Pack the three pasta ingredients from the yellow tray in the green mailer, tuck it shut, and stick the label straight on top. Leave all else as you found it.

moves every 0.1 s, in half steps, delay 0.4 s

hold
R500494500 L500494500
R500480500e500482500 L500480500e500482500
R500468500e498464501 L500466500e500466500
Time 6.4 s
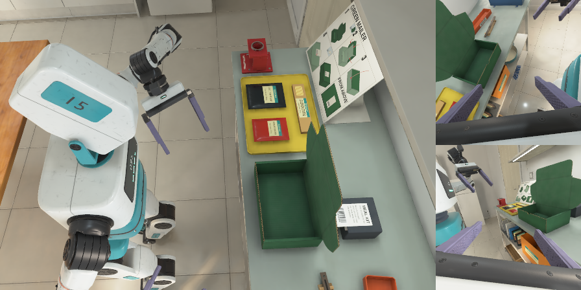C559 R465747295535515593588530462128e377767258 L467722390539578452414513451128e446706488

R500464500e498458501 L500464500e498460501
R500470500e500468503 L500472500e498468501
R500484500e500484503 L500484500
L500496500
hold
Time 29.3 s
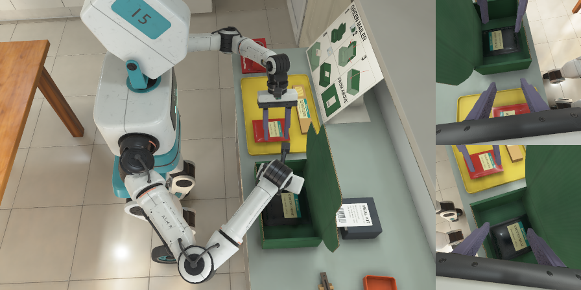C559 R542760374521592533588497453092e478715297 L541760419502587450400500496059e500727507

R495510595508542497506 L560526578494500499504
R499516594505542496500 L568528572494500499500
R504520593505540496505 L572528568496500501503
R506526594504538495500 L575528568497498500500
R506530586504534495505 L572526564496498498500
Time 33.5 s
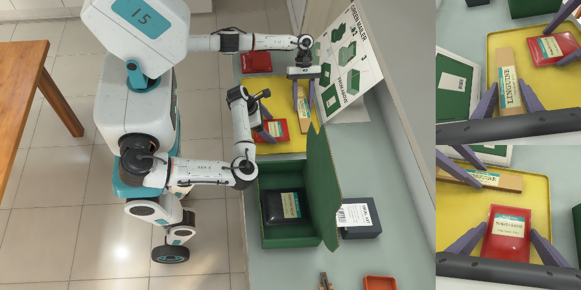C559 R543788444553585502504500400108e508732367 L576788469502576436400500496049e500729507

hold
R500500500500500500495
hold
R500500500500500500495
R500494500500500500504 L500496500
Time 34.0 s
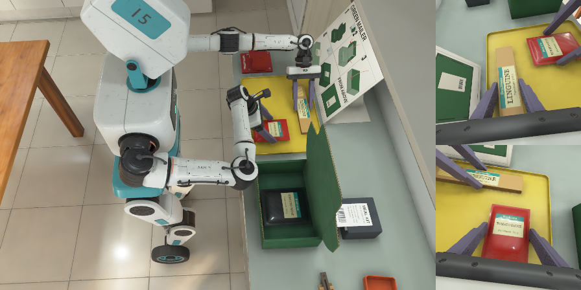C559 R543788444553585502504500400101e508732367 L576788469503576436400500496049e500729508

R500468497 L497470500
R501440492 L492444496
R499430476 L473438488
R500434457500500500504 L454446480
R501436439 L435454472
R501438423e508450428 L420458465
R502448410500502500500e503444415 L414460463
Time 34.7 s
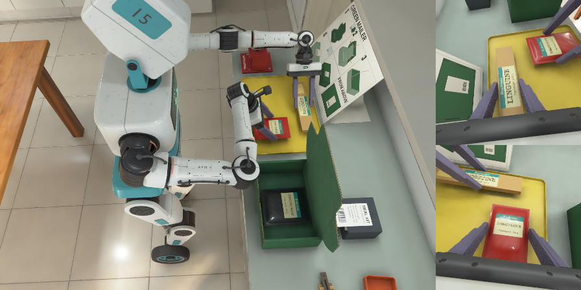C559 R543782443553585502505500400099e509729366 L575782469503577436400500496049e498728511

R501462403 L414460463
R503478399498502501500 L415460462
R505492395 L416460463
R504498394 L439472474
R504500394
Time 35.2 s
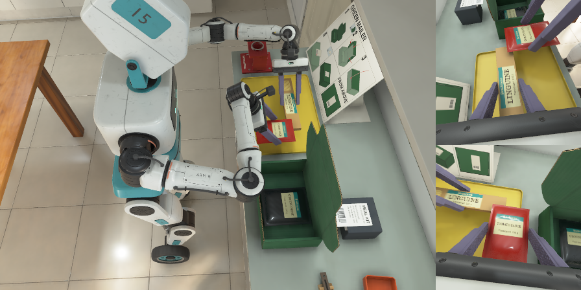C559 R543764422553585503504501400098e510717343 L555768460504577436400501495049e483733531

R505500395 L498496497
R506500397
R507502401
R509506407
R515508415
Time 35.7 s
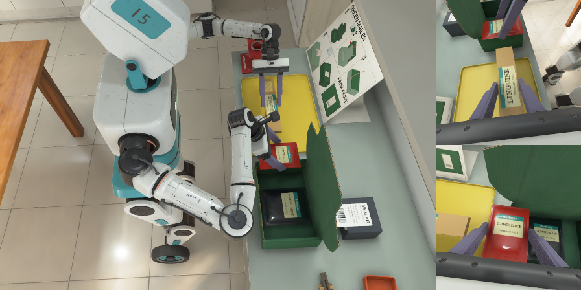C559 R544762396553585502504500400098e501717321 L540761453503577436400500496049e478733536

R517512424
R513508447
R506502478
hold
hold
